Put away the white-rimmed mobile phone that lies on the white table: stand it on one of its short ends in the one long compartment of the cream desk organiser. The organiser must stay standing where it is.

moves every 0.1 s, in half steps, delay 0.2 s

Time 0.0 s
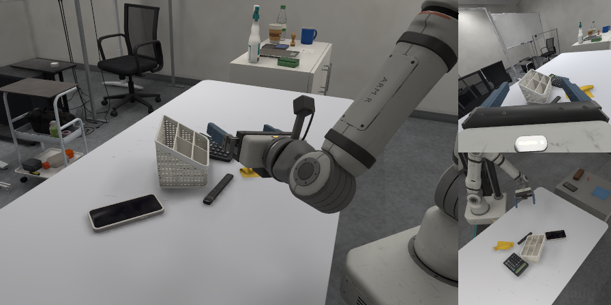C528 R505573407454508589588519544110e591501381

hold
R496504500496502500500
R490510503489506502500
R478522507475514505500
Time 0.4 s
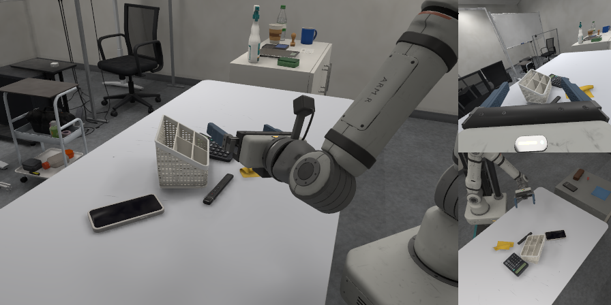C528 R505573407455508589588520543110e591501381

R467534509460522509500
R458542510452528510500
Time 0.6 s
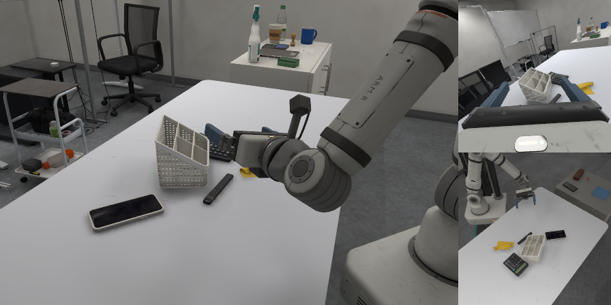C528 R503574407457512589589522540110e591502380

R453546511447530510500
R452548510445532511500
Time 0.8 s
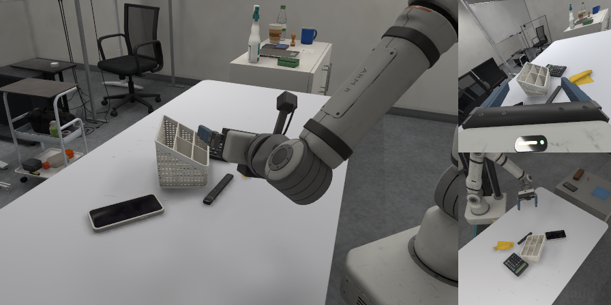C528 R498579408466528590591533524110e586503380

R452548510443532511500
R450546507443532511500
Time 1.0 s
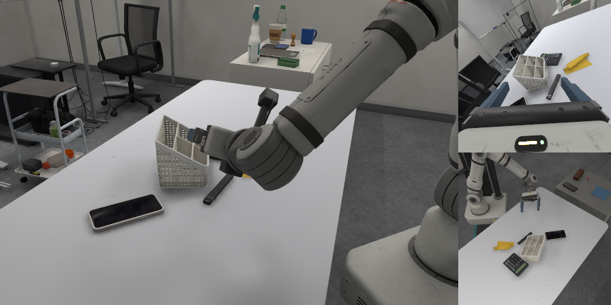C528 R494584409475544586592539507110e582505381

R450544507444530513500
R449544505444530513500
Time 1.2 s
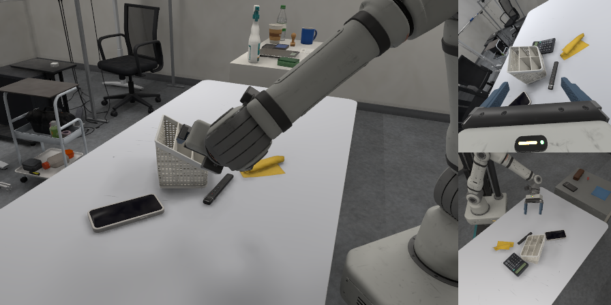C528 R489589410483560578590542488110e577506383

R451544505445530511500
R449544505445532511500
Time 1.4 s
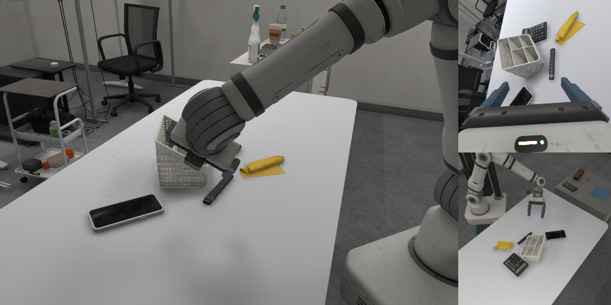C528 R485592411486570570587543474110e575507384

R450544503445530511500
R450544503445530511500
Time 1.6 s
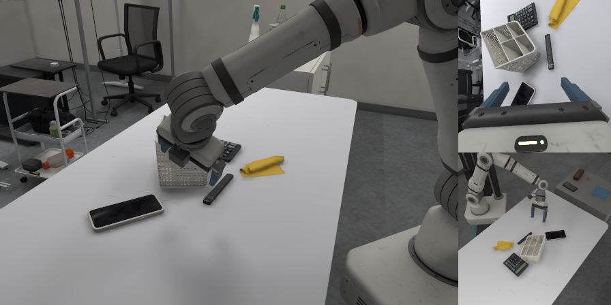C528 R478598412491585553579538453110e569510388

R450542503445530511500
R447542504445532511500
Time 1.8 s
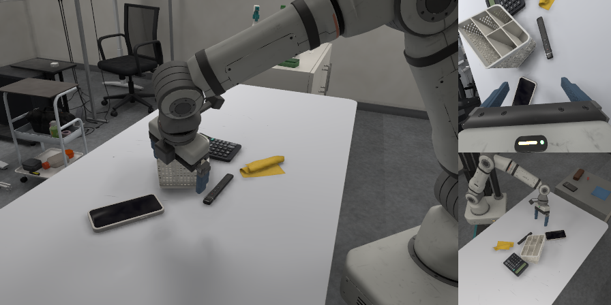C528 R473602412492593536572530438110e564513392

R447542504445532511500
R448544508451526512500
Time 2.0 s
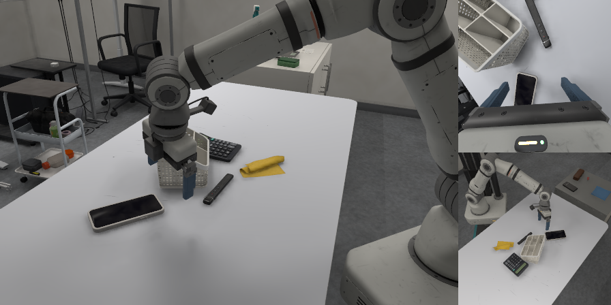C528 R469605412492597523566522428110e562514394

R448550515462520510500
R456546516476512506500
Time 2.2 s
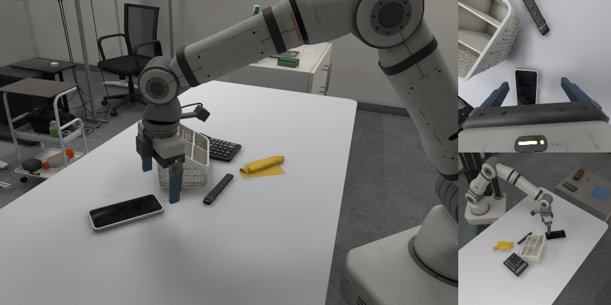C528 R462611413489599502555507417110e555520401

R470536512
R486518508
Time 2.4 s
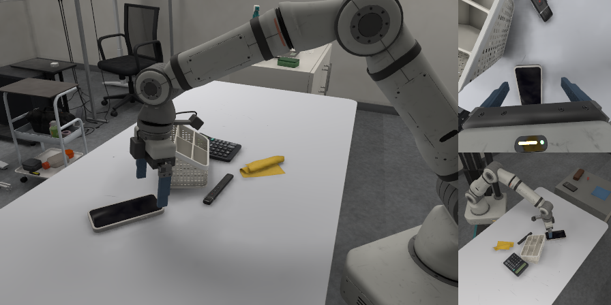C528 R457616415487599493550500414110e551524404

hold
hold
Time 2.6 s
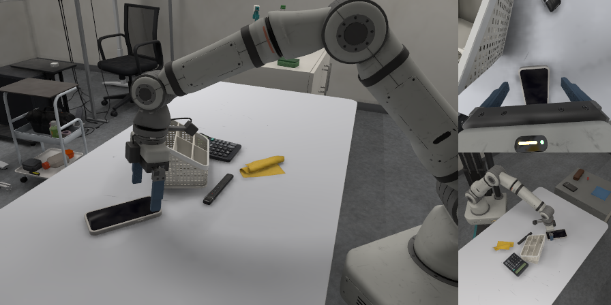C528 R456618416487599492550500413110e549526405

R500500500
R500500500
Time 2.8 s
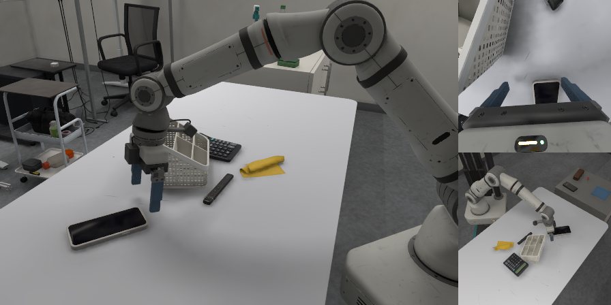C528 R456618416486599492550500413110e549526405

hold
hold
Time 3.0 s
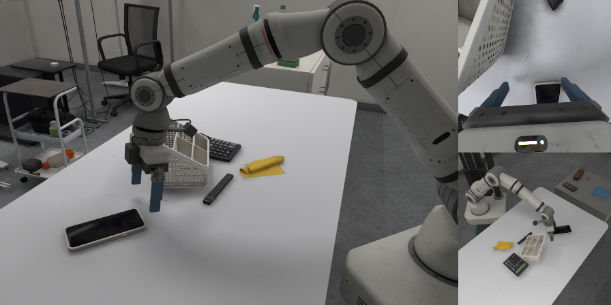C528 R456619416486599492550500413110e549526405

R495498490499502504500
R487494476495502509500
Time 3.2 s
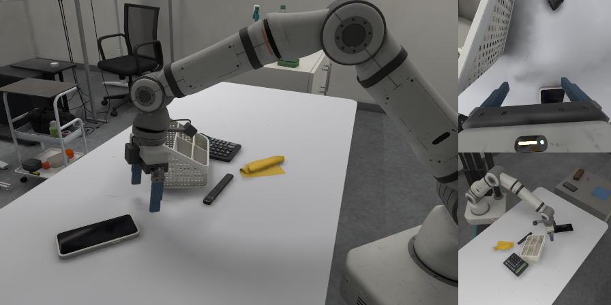C528 R456618416486599492550500413110e549526405

R479488454490502515500
R472484438488500521500
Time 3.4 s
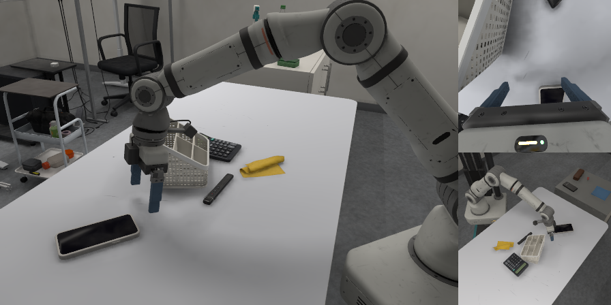C528 R454618414484598491549500413110e549526405

R469488433487500523500
R473496441488502521500
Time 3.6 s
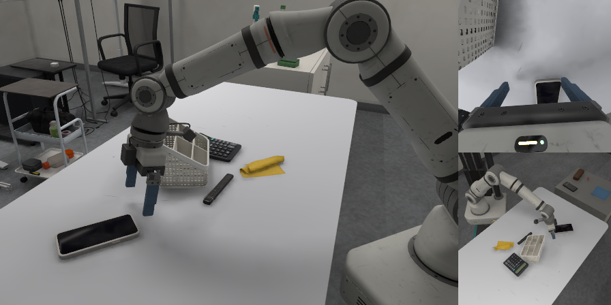C528 R452617408477596487549500413110e551524403

R481506459
R491512478498500506500
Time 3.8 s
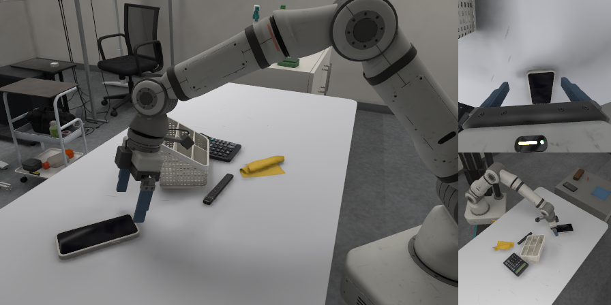C528 R449616402470594483549500413110e551523401

R496512492
hold
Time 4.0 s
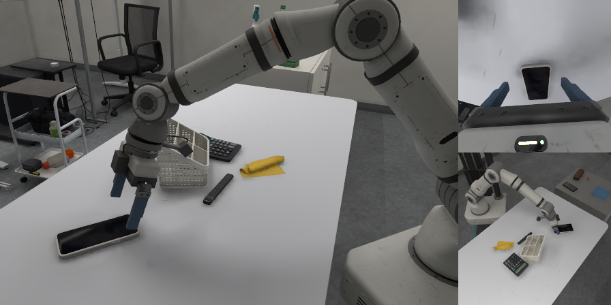C528 R448617399468593482549500413110e551524400

R500500500
hold
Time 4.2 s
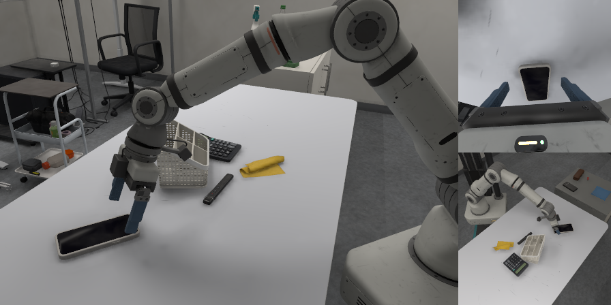C528 R447618399467593482549500413110e551524400

R500500500500500500484
R503510499
R504522500498502499500
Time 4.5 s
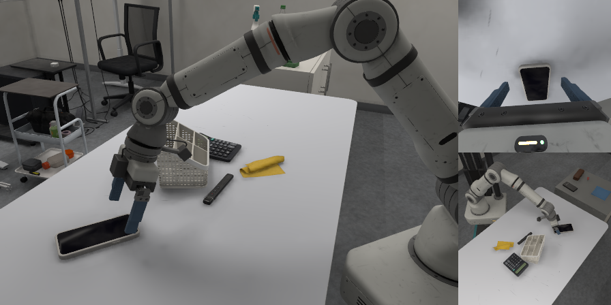C528 R447618399467593482549500413110e551524400

R503532499498504499500
R502532501
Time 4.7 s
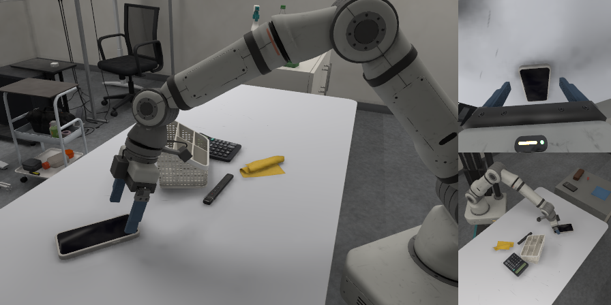C528 R448620399467593482548500412094e550524400

R501526498
R501516498
